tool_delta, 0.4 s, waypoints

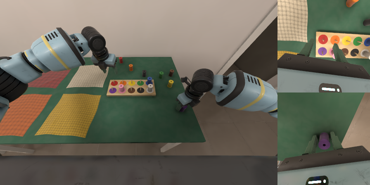R 243 460 258, 0 100 1, 91 0 41, 42. L -170 360 443, 3 97 26, 99 0 -15, 61. Base. Head 0 52. Camera 480, 0 79 62, 100 0 0

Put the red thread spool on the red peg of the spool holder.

R499500500500500500494 L500500501500499500500 B500500500 E503500
